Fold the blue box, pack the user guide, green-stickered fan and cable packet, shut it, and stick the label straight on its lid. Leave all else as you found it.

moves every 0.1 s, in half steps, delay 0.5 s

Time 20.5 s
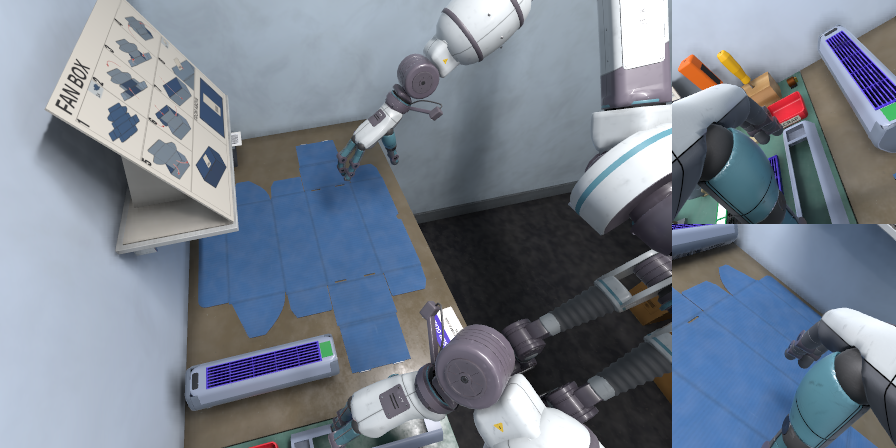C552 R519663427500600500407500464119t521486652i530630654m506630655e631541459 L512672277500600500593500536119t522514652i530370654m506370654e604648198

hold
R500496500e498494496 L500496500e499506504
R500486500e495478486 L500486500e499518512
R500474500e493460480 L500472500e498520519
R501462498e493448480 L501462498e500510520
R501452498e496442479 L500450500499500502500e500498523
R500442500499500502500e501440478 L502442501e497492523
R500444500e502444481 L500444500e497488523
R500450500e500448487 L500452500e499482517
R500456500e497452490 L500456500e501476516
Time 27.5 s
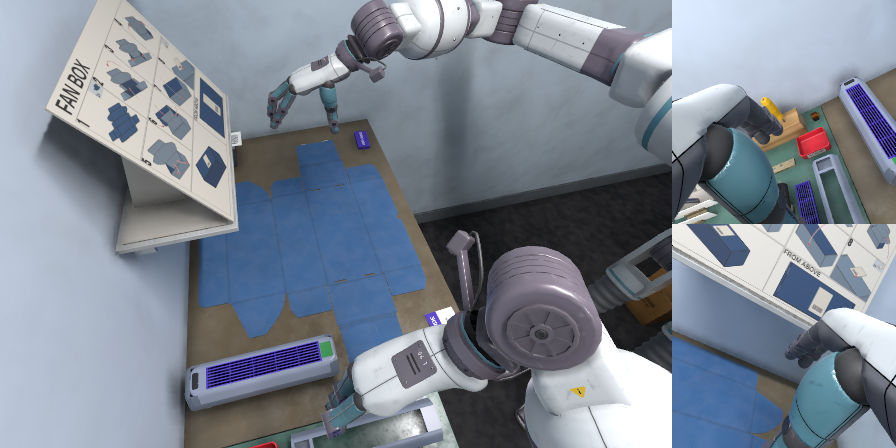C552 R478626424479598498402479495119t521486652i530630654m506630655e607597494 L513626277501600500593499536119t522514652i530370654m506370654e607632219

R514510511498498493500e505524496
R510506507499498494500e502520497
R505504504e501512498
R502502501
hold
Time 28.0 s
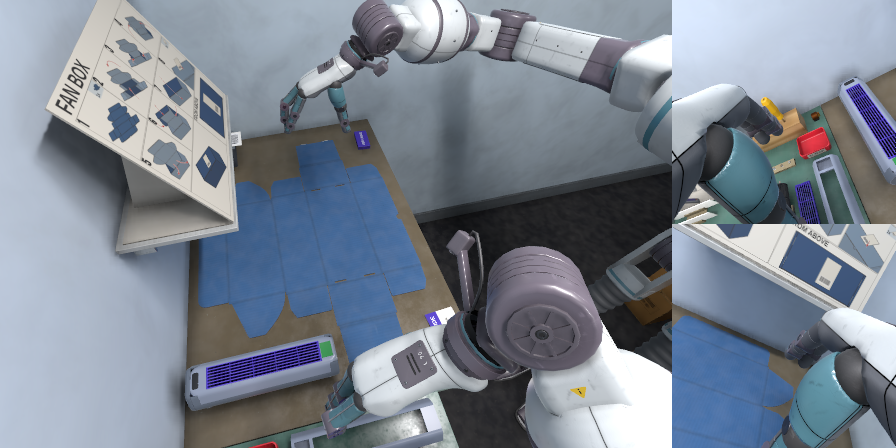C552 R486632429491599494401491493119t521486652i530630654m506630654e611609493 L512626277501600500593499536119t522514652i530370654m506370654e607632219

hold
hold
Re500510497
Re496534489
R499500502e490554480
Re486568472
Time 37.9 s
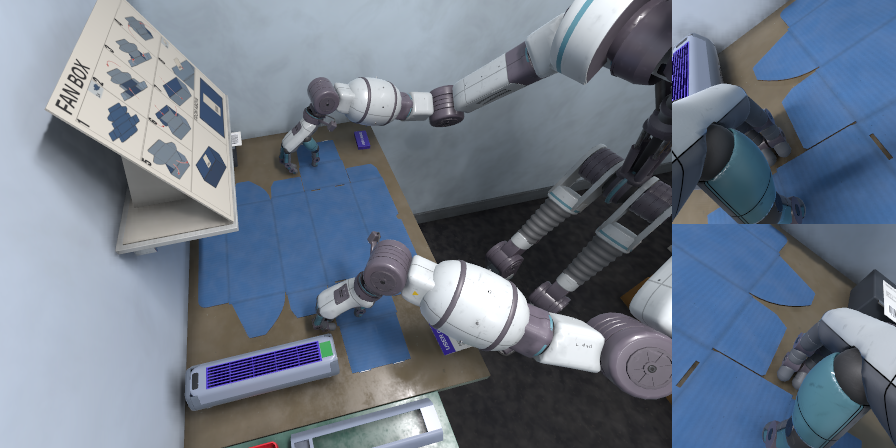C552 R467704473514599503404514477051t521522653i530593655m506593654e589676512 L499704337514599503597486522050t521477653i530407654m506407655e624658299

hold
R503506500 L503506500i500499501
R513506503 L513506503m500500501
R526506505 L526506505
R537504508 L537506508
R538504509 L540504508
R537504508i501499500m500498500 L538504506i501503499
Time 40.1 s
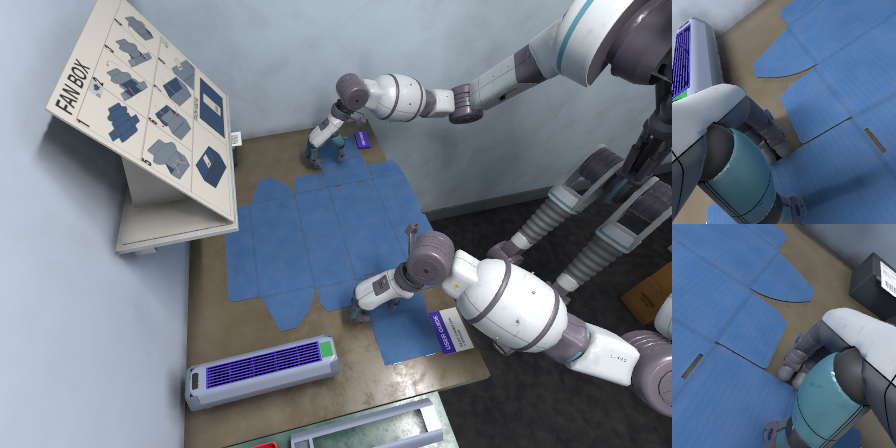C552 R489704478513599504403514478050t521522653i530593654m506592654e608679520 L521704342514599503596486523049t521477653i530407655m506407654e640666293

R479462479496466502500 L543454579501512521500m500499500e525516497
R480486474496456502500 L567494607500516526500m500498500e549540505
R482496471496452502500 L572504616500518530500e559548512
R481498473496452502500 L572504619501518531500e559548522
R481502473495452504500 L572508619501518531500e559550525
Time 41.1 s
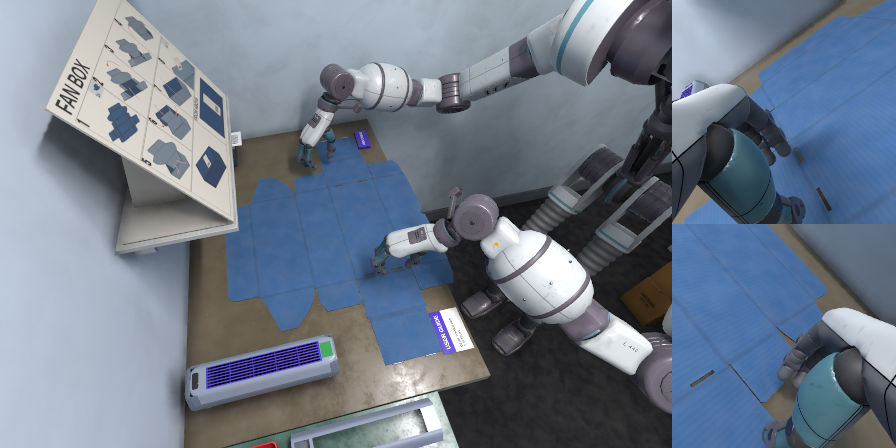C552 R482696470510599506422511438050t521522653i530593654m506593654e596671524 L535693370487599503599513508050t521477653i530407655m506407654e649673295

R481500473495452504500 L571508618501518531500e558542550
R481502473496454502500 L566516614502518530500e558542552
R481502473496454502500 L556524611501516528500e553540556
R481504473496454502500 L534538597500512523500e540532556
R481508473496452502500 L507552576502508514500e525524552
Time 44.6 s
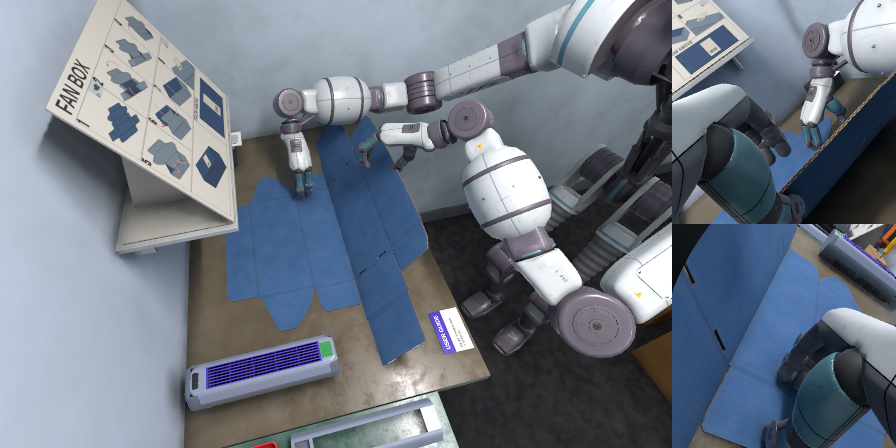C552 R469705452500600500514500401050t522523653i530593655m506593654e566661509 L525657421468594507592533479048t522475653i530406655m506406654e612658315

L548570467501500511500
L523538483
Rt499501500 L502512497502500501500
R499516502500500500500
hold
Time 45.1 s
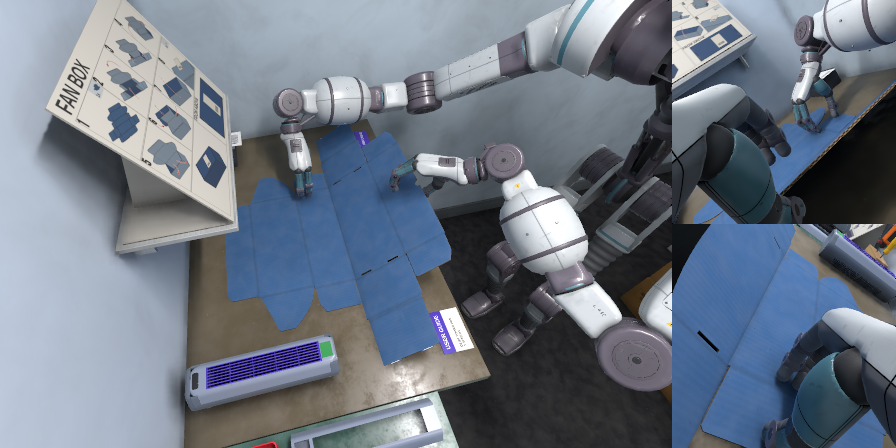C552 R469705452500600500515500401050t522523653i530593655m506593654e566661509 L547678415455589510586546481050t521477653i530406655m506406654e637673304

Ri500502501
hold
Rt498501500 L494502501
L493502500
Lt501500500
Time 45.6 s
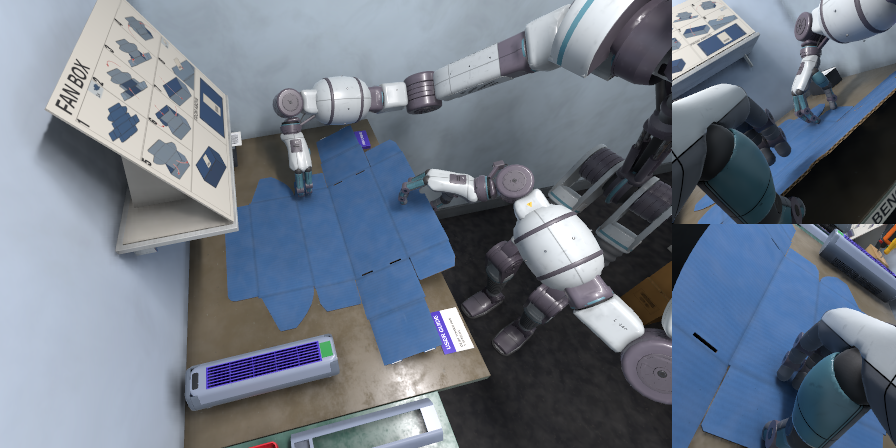C552 R469705452500600500515500401050t522523653i530593654m506593654e566661509 L551685412451587511584550481050t521477653i530406655m506406654e651677300

Lt501500501
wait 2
R506472495t498497499i500506500m500503500 Lt500499500
R518432486t498492500i500510500m500507501
R543424470502504501500t500489500i500511500m500510501
R577452456500506500500t501491500i500506499m500508500e543522523
R597482446498508499500i500502500
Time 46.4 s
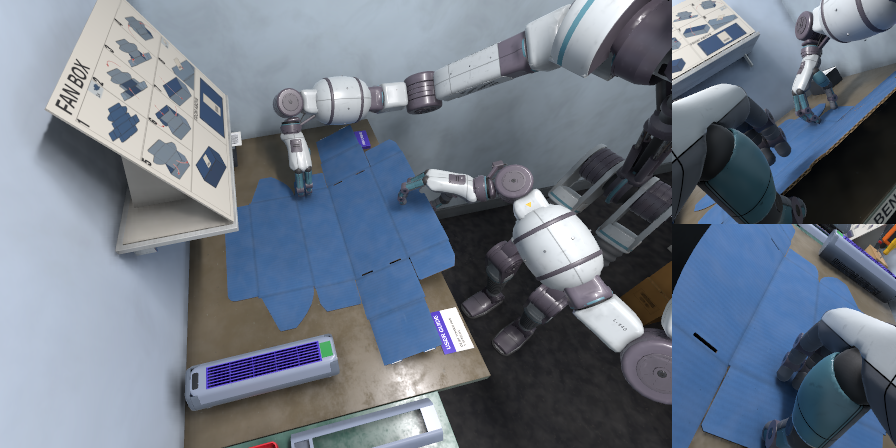C552 R469705452500600500515500401050t522523653i530593655m506593654e566661509 L551685412451587511585550481051t522478654i530406655m506406654e650677300

R601494444498508499500t501498500
R598506444500508497500m500501500
R589514450500508497500
R561530466
R529546485
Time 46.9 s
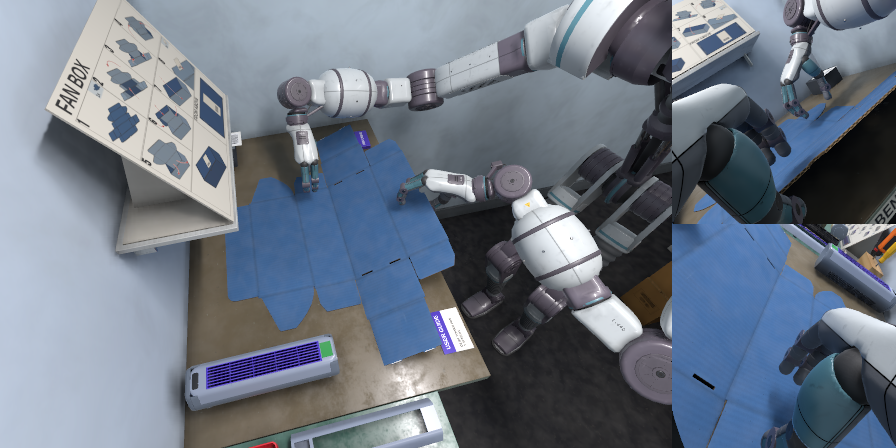C552 R478693447500600501513501401069t520514653i530604655m506602655e570661513 L550685412451587511585550481050t522477654i530406655m506406654e650677300

R505546496 L497504498499494502500
R500536500e512514491 L492506497500488503500
R499528502 L491508495500484503500
R502534501 L491508495500482503500
R499540502 L490508497500482503500t499498499
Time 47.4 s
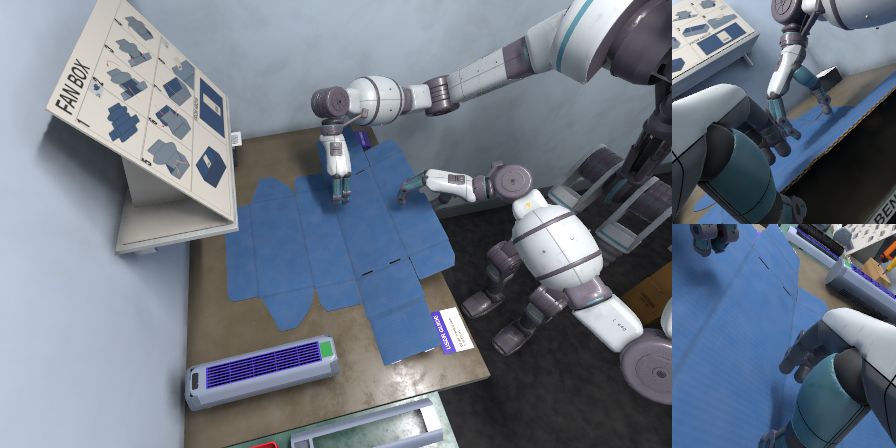C552 R499694435500600501506501400072t521512653i530604655m506604654e584669518 L550685412451587511585550481050t522477654i530406655m506406654e650677300

R499546502 L485504496500484503500
R498544503 L463490492499490502500e477498513
L443476489t500495500e455482503
L427470484t500493500e447474497
Ri499500500 L425478483t500491500e454474497
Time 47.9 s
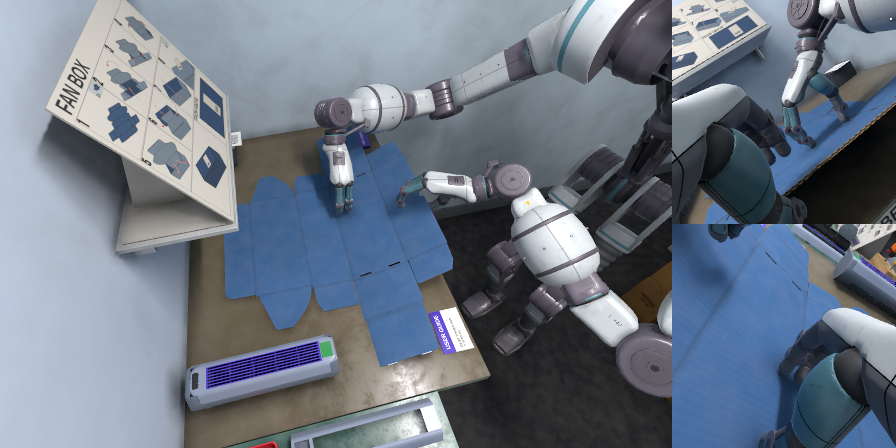C552 R501702434500600502506502400072t521512653i530604655m506604654e586672516 L550686411449586506585552490052t522479654i530406655m506406654e652681305

R497524500 L422486483t499490499e458474498
L424496484t499490499e463478499
Rt498501501 L427508484t499490499e470482500
Ri498501500 L432518483t500490499e476486502
Rt497501500 L438524485e483490502
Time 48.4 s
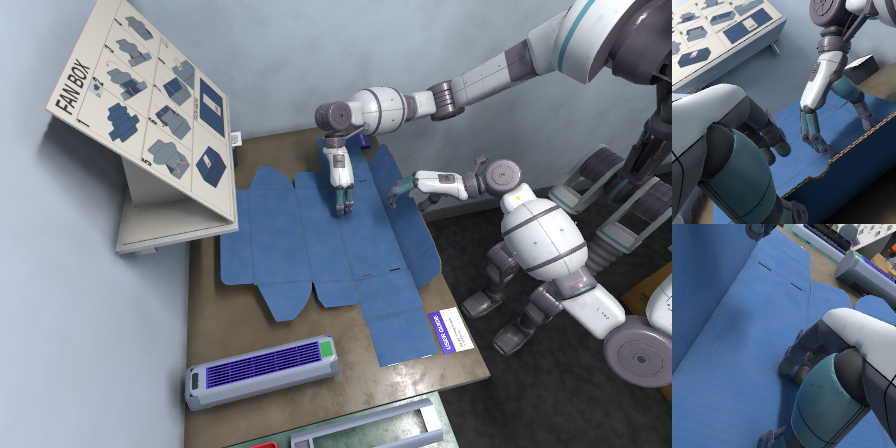C552 R501705434501600500506500400072t523511653i531604655m506604654e587673516 L541683409447585502585553496056t522483653i530406655m506406654e647681308

Rt497501500 L446532488t499492499e488496503
Ri499501500 L455536490e492500504
Rm501501501 L462536491e496500505
Rt497501500 L475524493t499496499
L482518494
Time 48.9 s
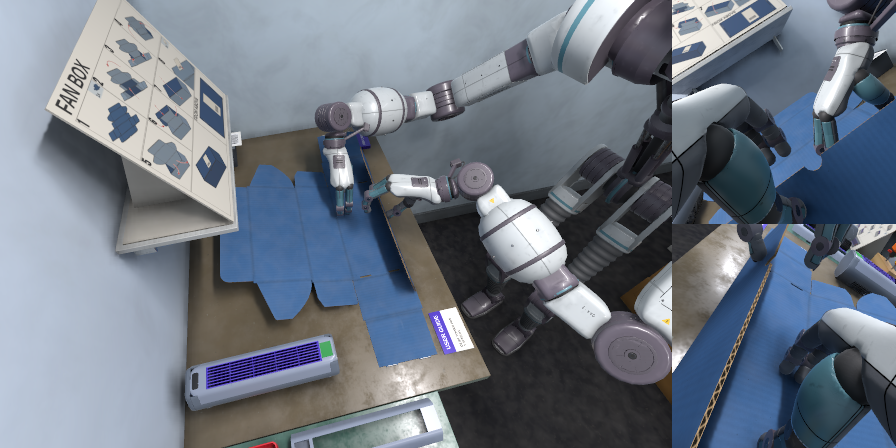C552 R501705434501600500506500400072t523511653i530604654m506604654e588673516 L525683405448585502585552496051t522478653i530406655m506406654e638675308

Rm501501501 Lt499495500
L488514496t499496500
Ri500501501 L507496500
L528476504
Rt497501499i500501500m500502501 L544464509t499498500e514504488
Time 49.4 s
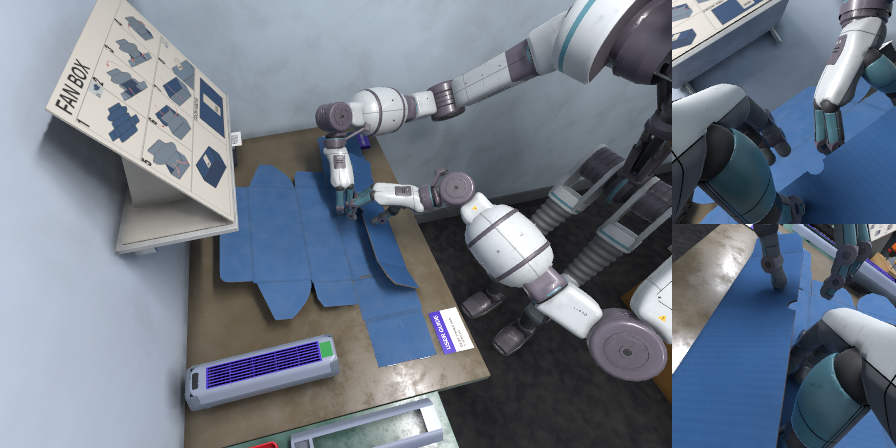C552 R501705434500600500506500400072t522512654i529604654m506604654e588673516 L516688403448585502585552496049t521476653i530406655m506406654e636674310

Rt496501499i500501500 L554458512e511502489
L559460512498504499500t500500501e510498487
L559458512498508496500t500501500e505490481
L548454507499518489500e490468464
L536452500496526482500t500501500e472444448
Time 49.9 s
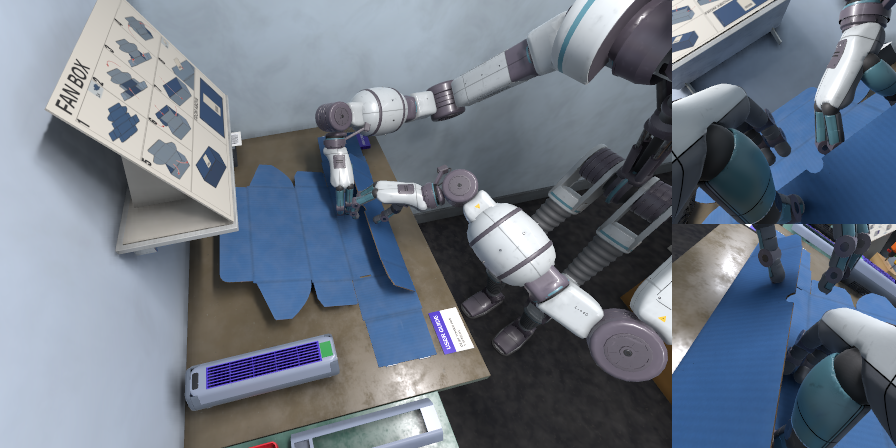C552 R501705434500600500506500400072t522512654i530604655m506604655e588673516 L518686403448585502585552496047t521474653i530406655m506406654e637675309

L509460492494532475500t500501500
Rt496502500i501501500 L484480488490534470500t501502500
Rm499502501 L461500482488536466500
L446512481486536462500
L439518478488536460500
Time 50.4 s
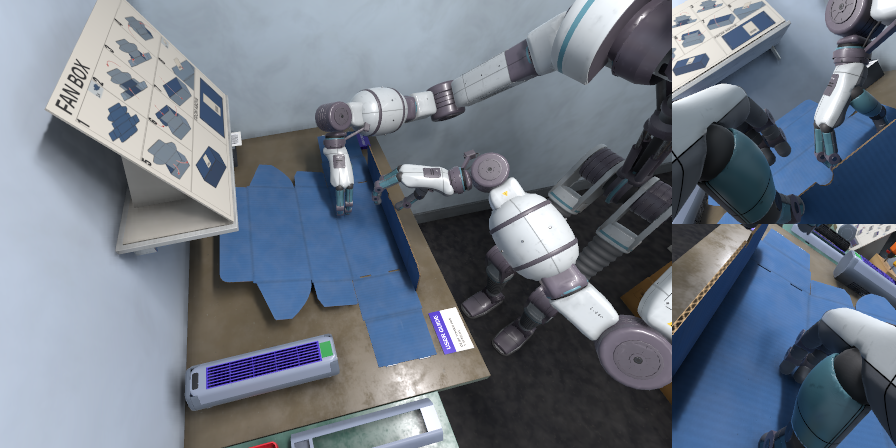C552 R501705434500600499506499400072t522511653i530604655m506604654e588673516 L533674406450586505586550491048t521475653i530407655m506406654e638673304

Rm499503501 L439516481488534463500
L458510485493522477500
hold
hold
Rt497502501m498503501 L497502498501500498500
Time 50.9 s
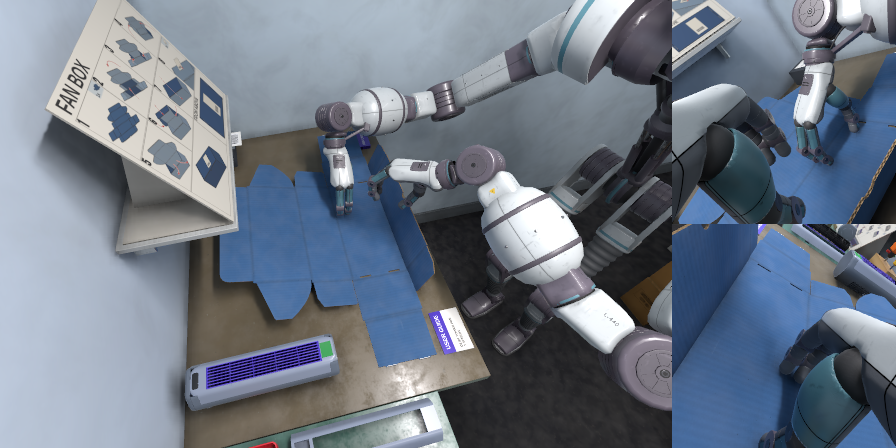C552 R501705434500600500506500400072t521511653i530604655m506604654e588673516 L530671403475597507589526463050t522477653i530406655m506406654e624652293

hold
hold
hold
L497502500
Rt500502499i500498500m500499500 L496508499500502500500e498494496
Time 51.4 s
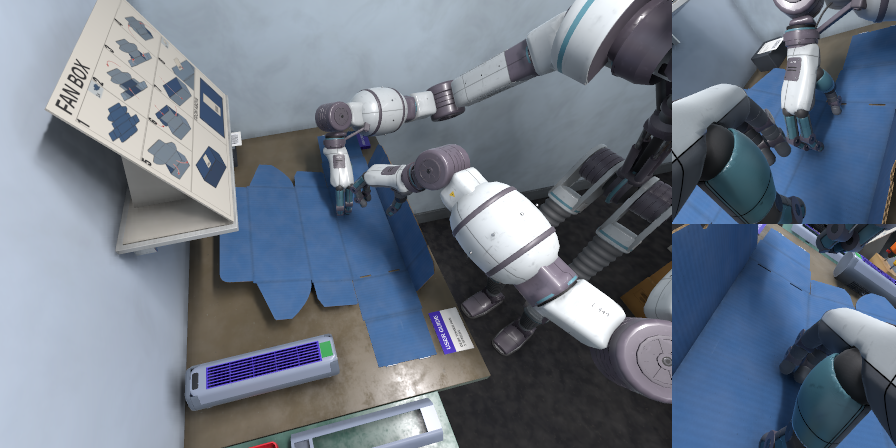C552 R501705434500600500506500400072t521512653i530604655m506604654e588673516 L523673400492600504585509448050t522477653i530406655m506406654e615640292

Rt501507499i500494500m500497500 L487538497497510498500
Rt501513499i500490500m501495500 L479574494495516494500
Rt501511500i500492500m501496500 L475594493495520491500
Rt501508500i500495500m500498500 L473594492496522492500
Rt500504500i500497500m500501500 L476586494496520495500
Rt500502500i499498500 L482578497495514496500e495512516
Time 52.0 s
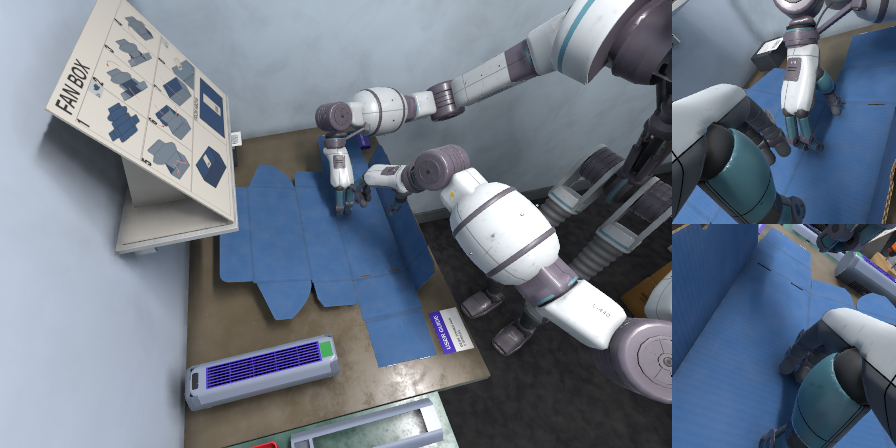C552 R501705434500600500506500400072t521512654i530604655m505604654e588673516 L523673400493600504585508448050t522477653i530406655m506406654e615640292

Rt500501500i500499500m500502500 L490564497e500512513
R498514503t500499500 L494554498500502500500e505516509
R488476506i500499500 L497544500
R474434510 L499536502
R449406521t500498500i500501500 L500520500
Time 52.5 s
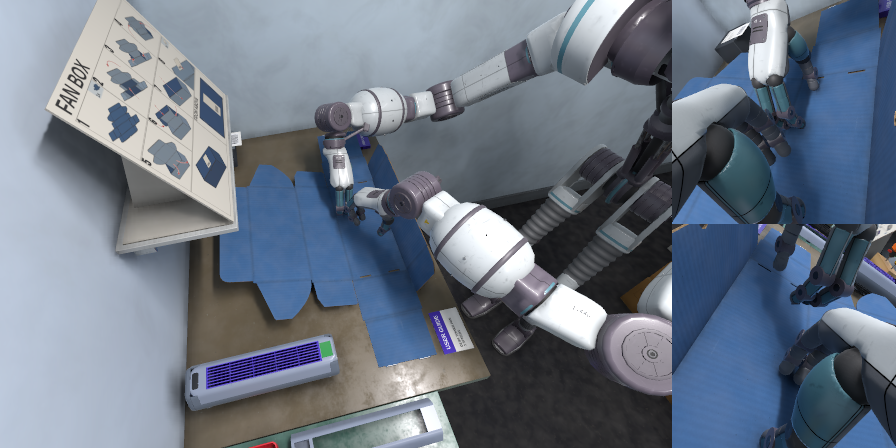C552 R501705434500600500506500400067t521515653i530603655m506601654e587673516 L518693398499600501575501434050t522477653i530406655m506406654e614643296

R433414532500502500500t500502500i500498500m500499500e441460495
R419432543501508498500t500505500i500495500m500495500e443462492 Lt499499500
R418444548501518496500 Lt500499500
R428460553502534494500t500504500i500495500m500495500
R443474554503546492500i500498500m500499500
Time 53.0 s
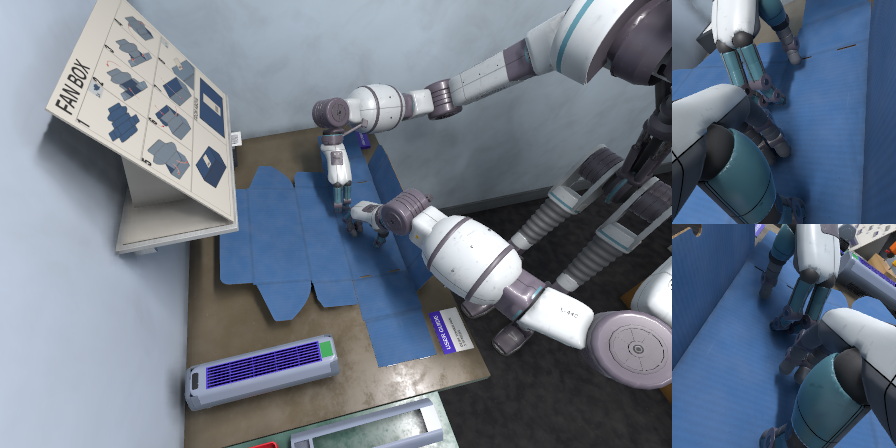C552 R499699435500600501506501400068t521514653i530603654m506603654e584670516 L517705398500600500573500431051t522478653i530407655m506406654e614646298

R457486553503552492500t501514498i499491499m500496499
R461488551503554492500t500501500i500499500m500498500 Lt500498501
R461492551503554492500t500508499i500494500m500496500
R459492549503554492500t499494501i500503501m500500501
R459494547503554490500 Lt500498500
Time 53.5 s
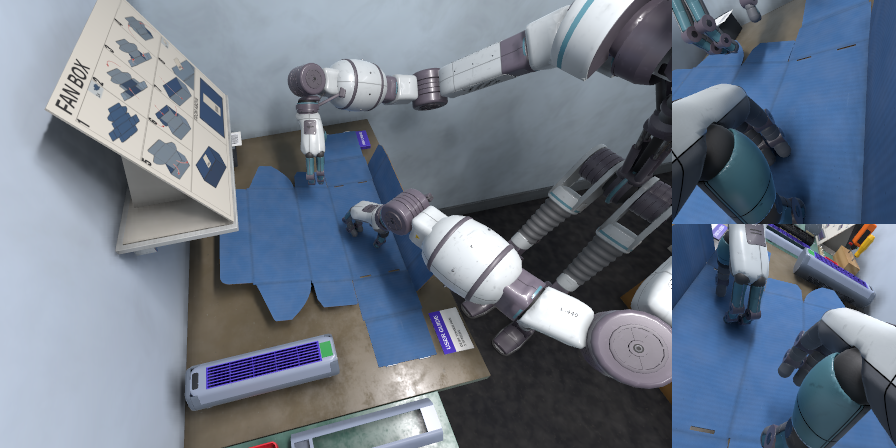C552 R481682445503600501494501400059t522518653i530598654m506598654e572661516 L517705398500600500573500432051t522478653i530407655m506406654e614646298

R456496544504554488500e494496498
R449500539505552486500
R443504534505552484500
R432512529506550479500 Li500500499
R423518519506548476500 L498520499500500500500
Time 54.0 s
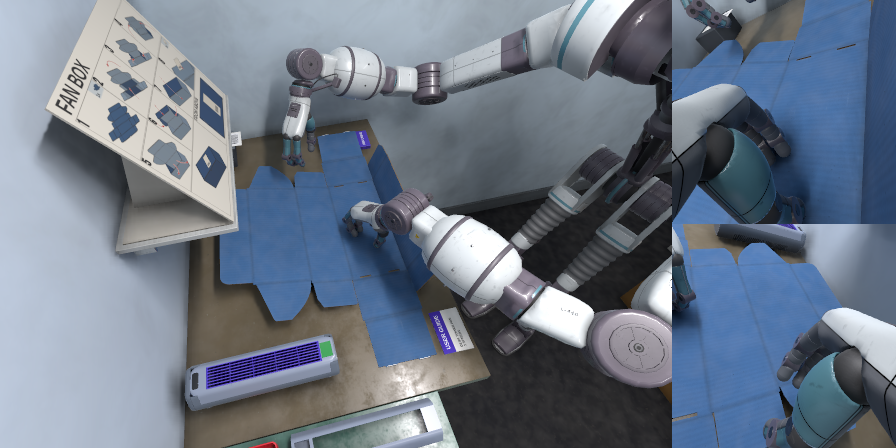C552 R472678457511599501454505411048t522525653i530592654m506595654e573659519 L517705398500600500573500432050t521477653i530407655m506406654e614646298

R412528500504542475500e425458447
R405534485501536476500
R403540468500528480500 Li500500501
R407544451499520484500
R433534456502512491500
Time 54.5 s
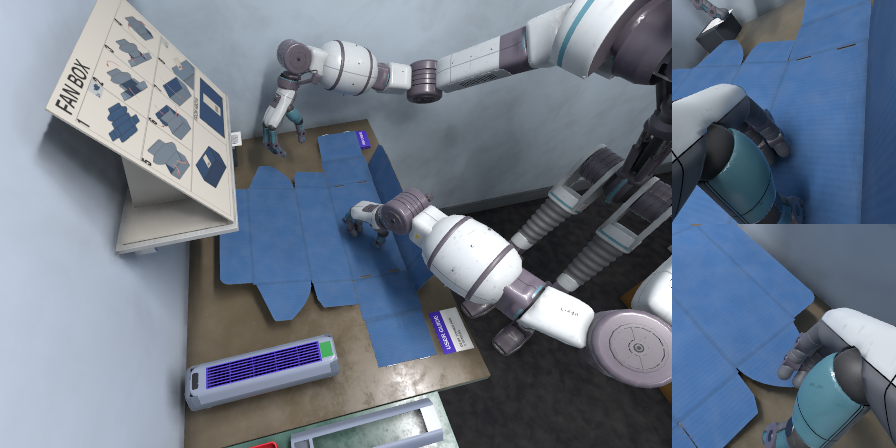C552 R460677467523597496421517441054t521521653i530595655m506595655e566655516 L517705398500600500573500432050t521477653i530407655m506406654e614646298

R467516477 Lt500497500
R491506495
Lt499497500
hold
hold
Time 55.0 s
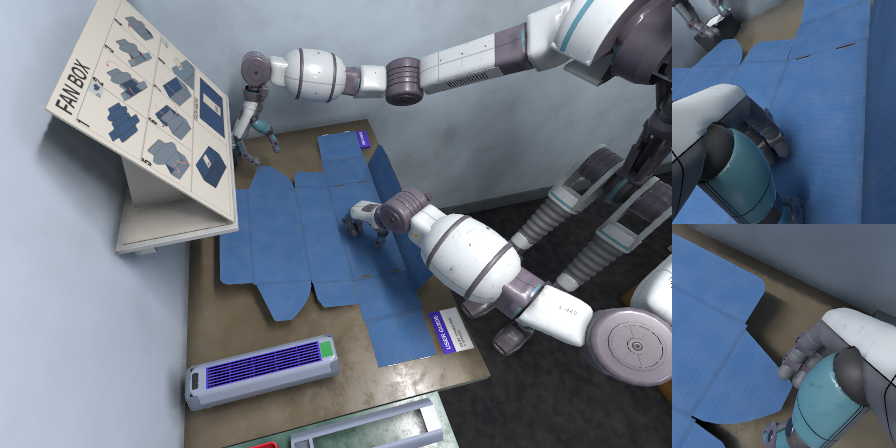C552 R439684464542590487412536468054t521521653i530595655m506595655e545643496 L517705398501600499573499431050t521478653i530407654m506407654e614645299

hold
R496506499 Lt499496500
R496508499
hold
R497504498
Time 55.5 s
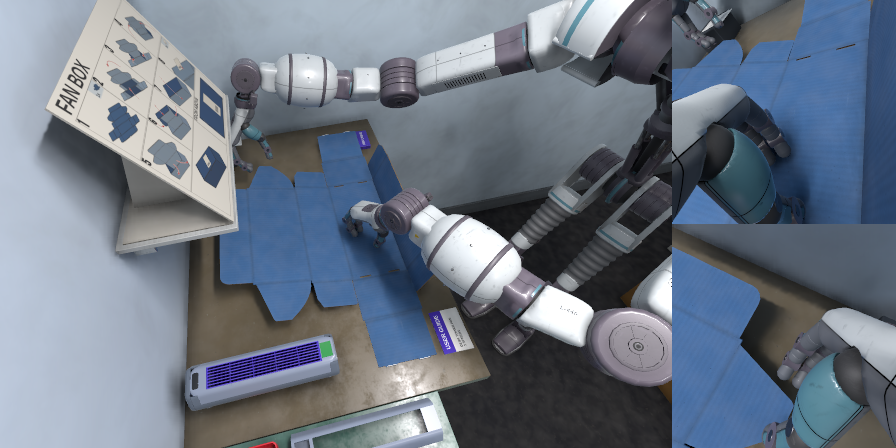C552 R433686460543589486412539472054t521521653i530595655m506595655e542641491 L517705398501600500573499431050t521478653i530407654m506407654e614645299

hold
hold
R489532489500500497500
R484556475 Lt500496499
R487558455500498497500 Li500499501
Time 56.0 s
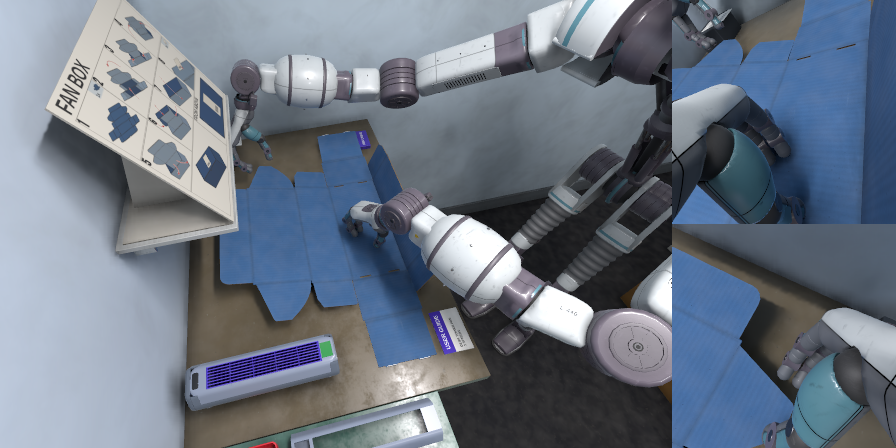C552 R433687460543589486412538472054t521521653i530595655m506595655e542641491 L517705398501600500573499432050t521478654i530407654m506407654e614645299

R497538448 Lt500496499
R512520451501500498500
R528512464
R533494477 Li500498500
R534476488
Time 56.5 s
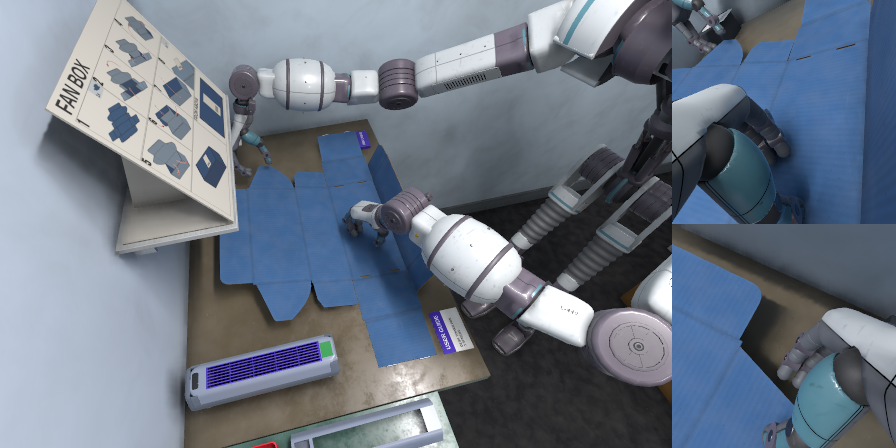C552 R431692458544589486413539472054t521521653i530595655m506595655e541641487 L517705398501600500573499432050t521478653i530407655m506407654e614645299

R528454499499500502500
R528438504499500504500
R538422506495502509500
R555412510494504511500 Lt499496500i499497500
R570410514493504512500i500500499
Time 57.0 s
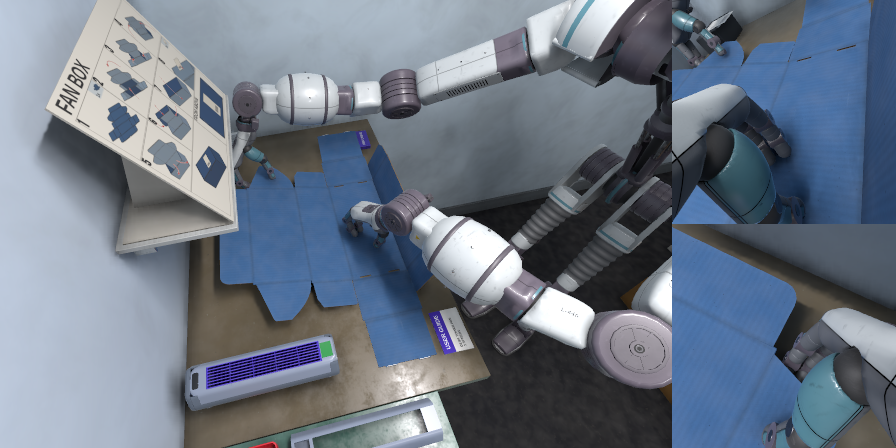C552 R436696447545588487413540472054t521521653i530595655m506595655e543647485 L517705398500600501573500431050t521477653i530407655m506407654e615646298

R579414515490504513500
R586424516490504513500 Lt500496501
R592432518492504514500i501499500 Li500498501
R601442517492504517500
R607452519491506518500 Lt500497500
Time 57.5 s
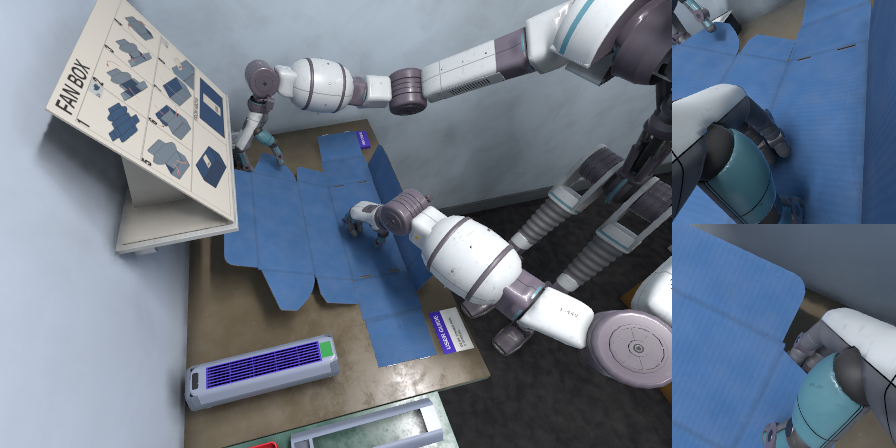C552 R446679448538591485410533472055t521521653i530596655m506595655e552652497 L517705398501600500573500431050t521477653i530407655m506407654e614646298

R612464518489506517500i500498500
R610472514489504514500t500502500i500500501m500498500
R598472497484504511500t500501500i499500500m500499500 Lt500498499
R578464474482504507500t501508499i500495499m500497499e551546483
R546448450495504509500t501519497i500487498m500493498e498514483
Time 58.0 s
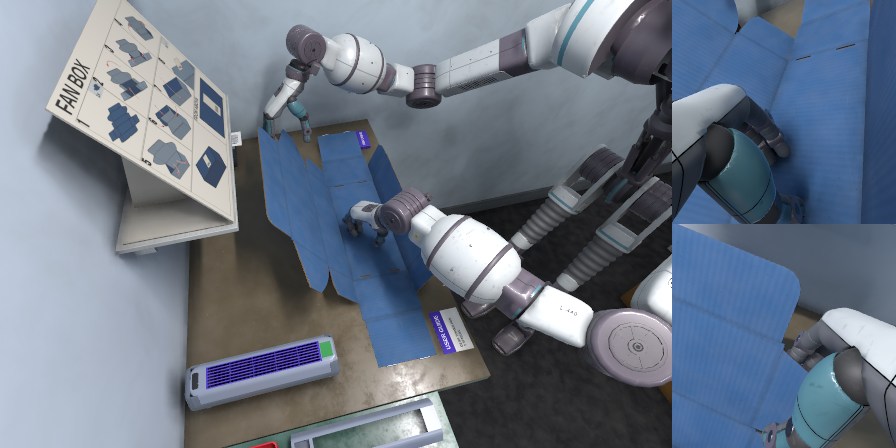C552 R468660452523595477405517475056t521520653i530597654m506595655e569659515 L517705398501600500573499431049t521477654i529407655m506407654e614645299

R518436431513502513500t502523496i500485498m500492498e451474495 Li501498500
R507444412526502515500t502526493i500483497m500490498e426450501
R507466399531502516500t502521493i500485497m500493498e421448492
R511490387529502518500t502521492i500482495m500487497e421458475 Li500498500
R512502383528500516500t501512497i500487497m500489499e425470457 L501518498
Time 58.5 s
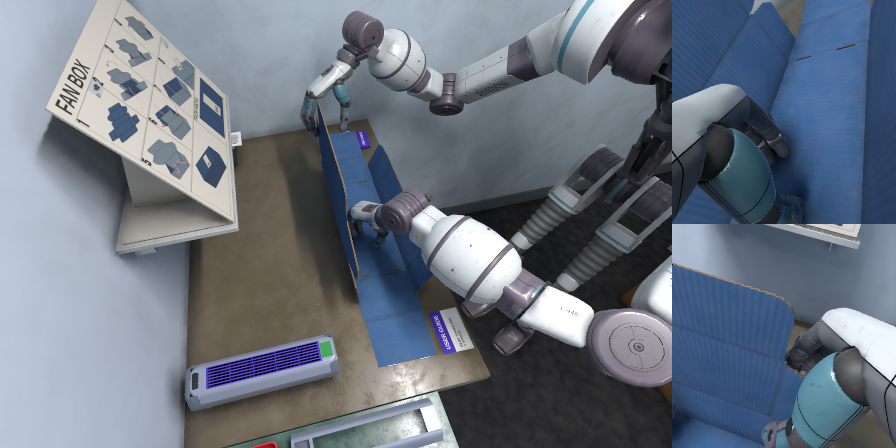C552 R491651453508594467402501479055t521521653i530598655m506596655e591672520 L517705398501600500573499431049t521477653i530407655m506407654e614646298

R509512396522500514500i500490497m500491499e437484447
R508516415515500509500t502508497i499489497
R505520441509500505500t503515494i499485496m500492499 Li500498501
R501520463t504516493 Lt499498501
R498524473t505517493i500484495m501492498
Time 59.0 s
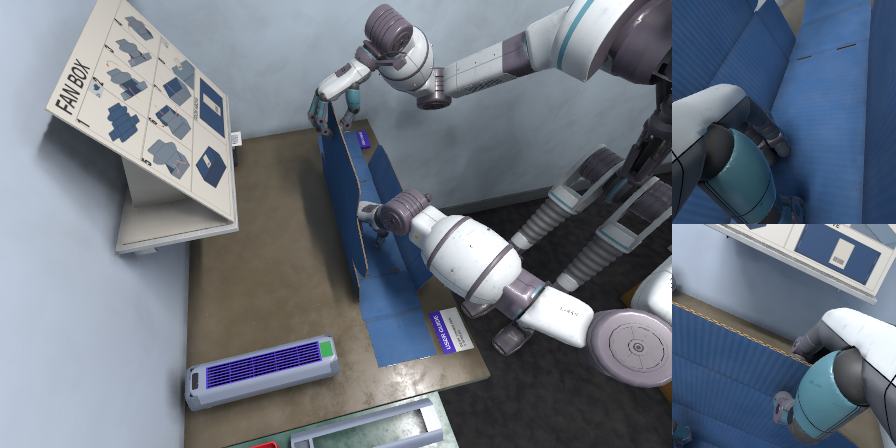C552 R497639434495598482402491481006t524554646i530577651m506584652e575662518 L517705398501600500573500432050t522477653i530407654m506407654e614646298

R498528473t507518492i500483494m501491497
R497526478t507519492m501490497
Rt506518493i501482494
hold
Lt501498499
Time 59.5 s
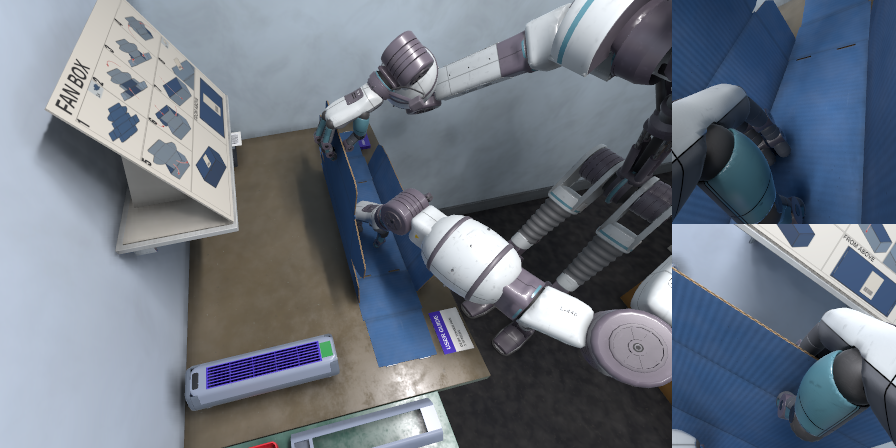C552 R499641414485599498403485481000t520556647i529573652m506574652e564660507 L517705398500600500573500432050t521477653i530407654m506407654e614646298

hold
hold
Lt501498500
hold
R500518487 Lt502498500i501498500
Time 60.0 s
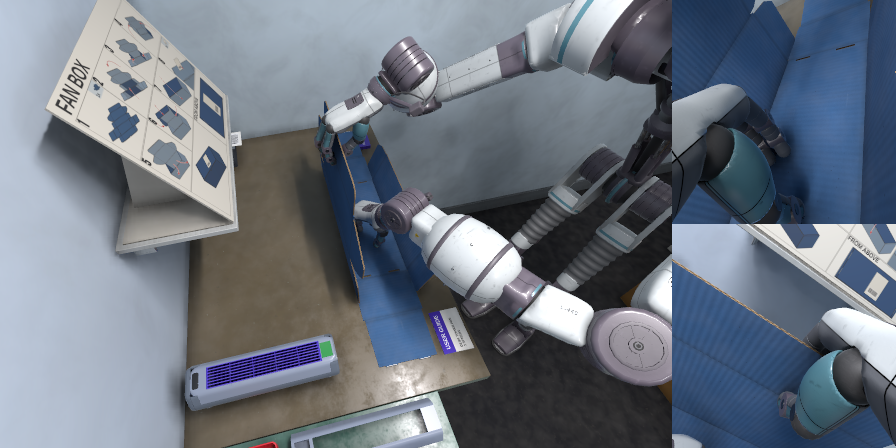C552 R498642412484599497403484481000t519557647i530573653m506574653e564661506 L517705398501600499573499432050t520477654i530407655m506407654e614645298

hold
hold
R500520487
hold
hold
Lt502498501
hold
Lt502499501i500499501
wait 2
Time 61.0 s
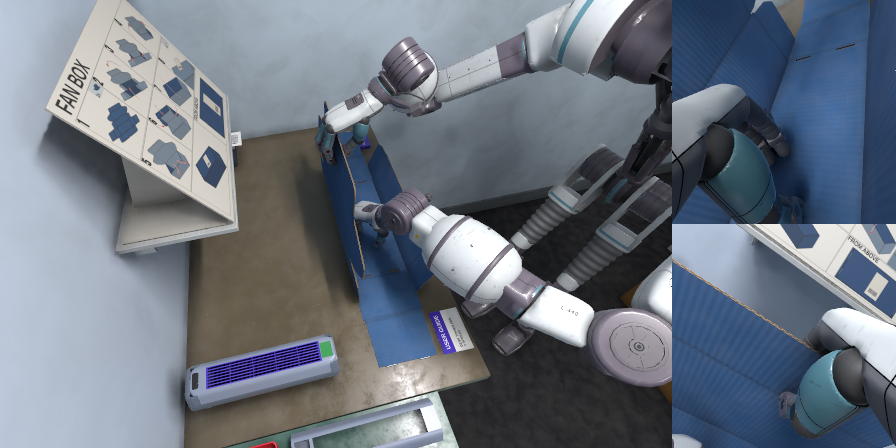C552 R499642412484599497403484481000t519557648i530573653m506574653e564661506 L517705398500600500573500432050t521477653i530406654m506407654e614646298

Lt502499500e517534511
Le527558524
Li500499500e533570533
Le534570538
Le534568541
L500518497t502499500e534566544
Li500499500e535564547
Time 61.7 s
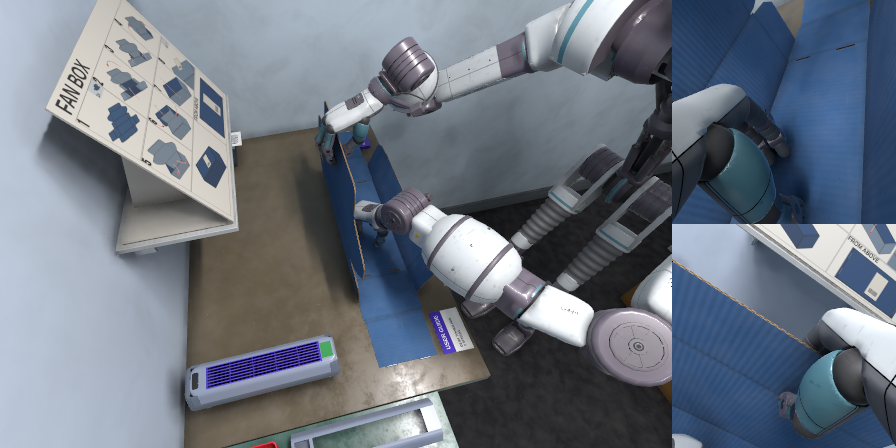C552 R499642412484599497403484481000t519557648i530573653m506574653e564661506 L517705398500600500573499431050t521477654i530407655m506407654e615647299

Le534562551
L501518496e530554546
Le521534529
Lt502500500
L498518496
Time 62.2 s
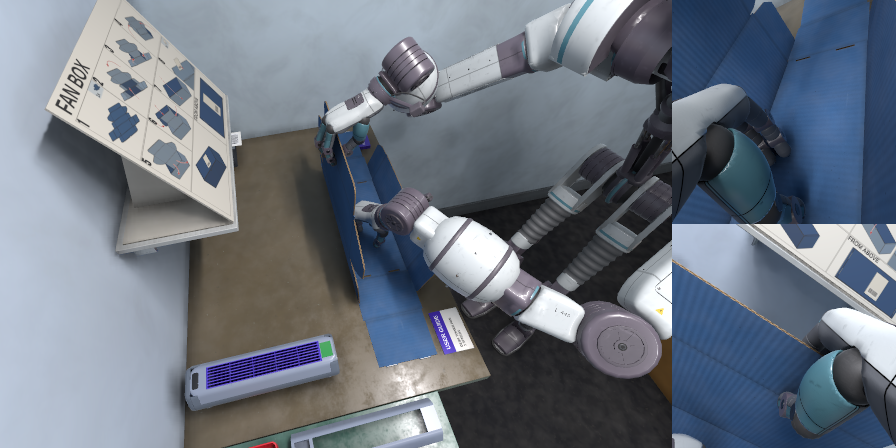C552 R499642412484599497403484481000t519557648i530573653m506574653e564661506 L517705398501600500573499431050t521477653i530407655m506407654e621662308

hold
Lt502500500
hold
L501496488502496501500t502503500i500496500m500497500
L504454478504494501500t502504500
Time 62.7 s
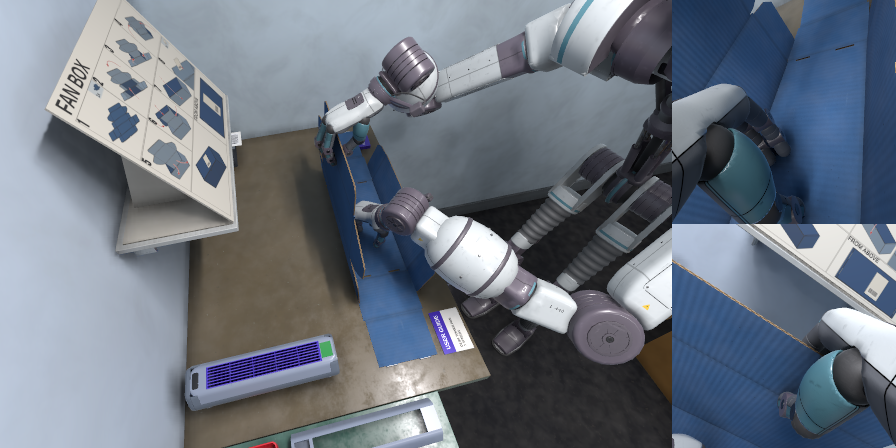C552 R499642412484599497403484481000t519557648i530573653m506574653e564661506 L517705398501600500573499431050t521477653i530406655m506407654e626671317

L506428456510484503500t500504500
L512432436519470505500t499501500i500499500
R502518491 L517462422525458504500t498500500i500501500
L518478418528456506500
L517484419528454506500
L518486421529454505500
L518486421529454505500
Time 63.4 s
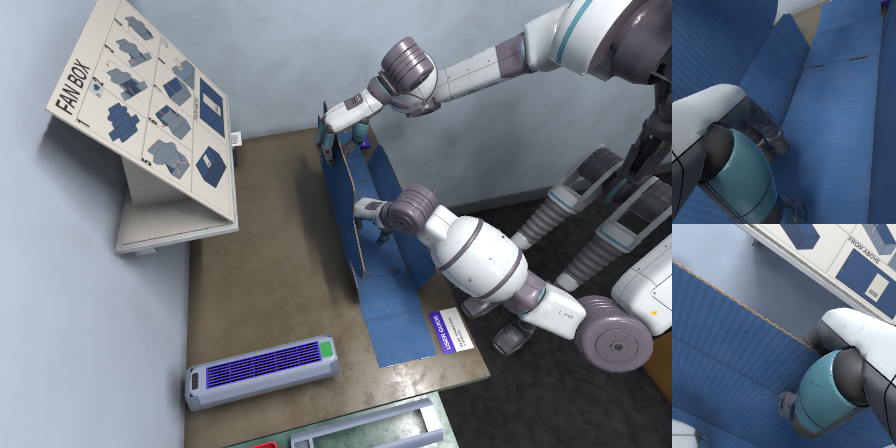C552 R498642412484599497403483481000t519557648i530573653m506574653e564661505 L518695393499600504578504437057t523481653i530403655m506404654e627671313

L519488416529456505500
L517492412529458505500t500497500i500503500m500503500
L516494411528460504500t501492500i500505500m500502500
L514500407527464498500t500499500i500501500m500501500
L511504400528468496500t500496500i500503500m500501500
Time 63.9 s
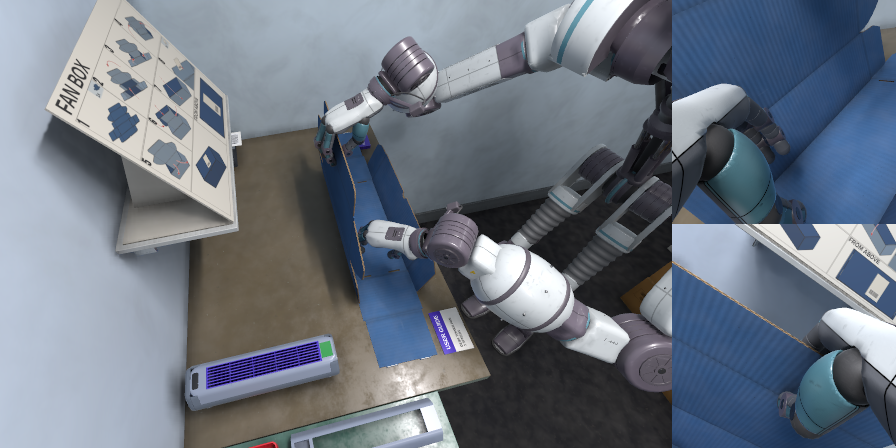C552 R498642411484599497403484481000t519557648i531573653m506574653e564661505 L522688374487596526595519474056t521480653i530404655m506404654e648680307

L501512397526470495500t499502500i500499500
L486522403524472496500
L462528438518480496500i500499500
L438538482510490497500
L436534527
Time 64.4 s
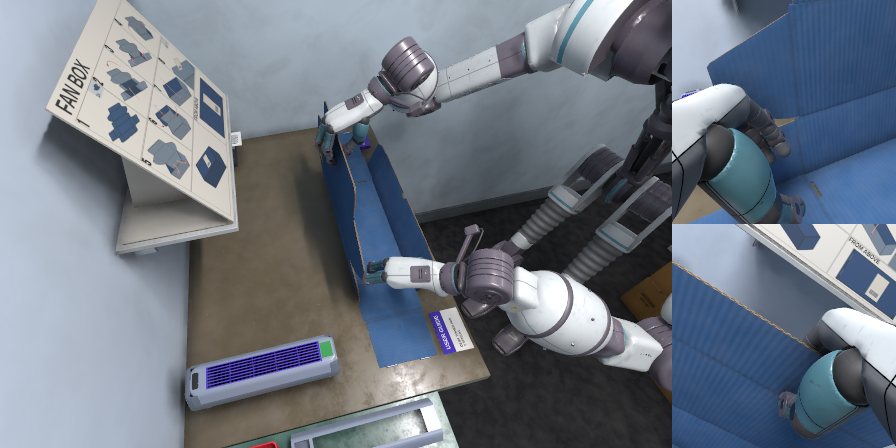C552 R498642412484599497403484481000t519557648i531573653m506574653e564661505 L526685353474587542596523513050t522476653i530407655m506406654e668688308

L457524555
L495512559
L532506550494498501500
L555502537490498500500
L558500540485500496500i500501500e540512508
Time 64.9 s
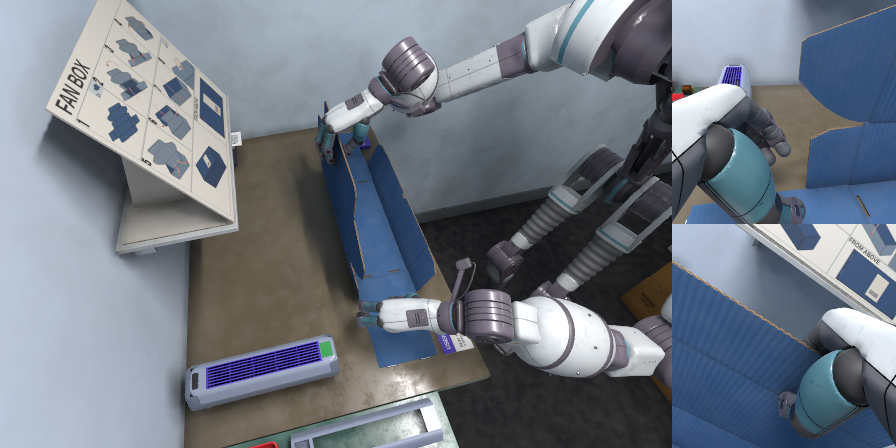C552 R499642411484599497403484481000t519557648i531573653m506574653e564661505 L518691339469580551593516532050t521478653i530406655m506407654e670690309

L549496548481502495500e521508509
L538494559475502493500i500503500
L522490563471510495500
L504486556466524499500i500504499
L491486544466538502500
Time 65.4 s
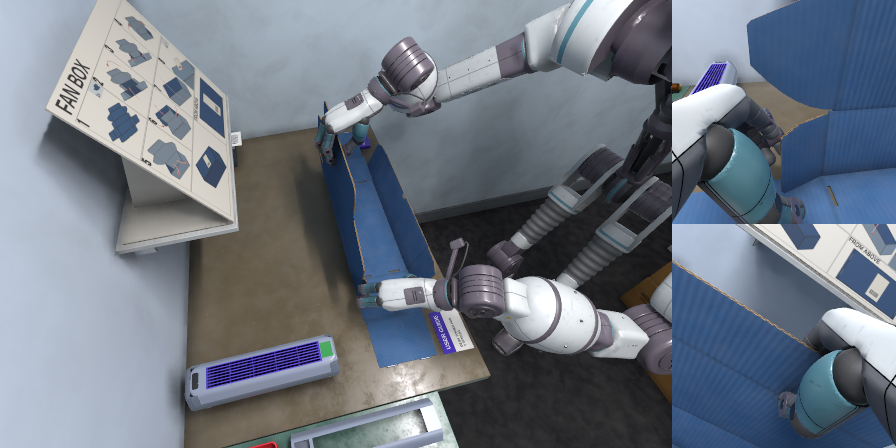C552 R499642411484599497403484481000t519557648i531573653m506574653e564661505 L522693351468583546593518532051t521478653i530405655m506407654e670693318

L486490535469546504500
L482492529477552507500
L484496528484556508500
L480496525487554507500i500500501
L474498520488548506500i501499501
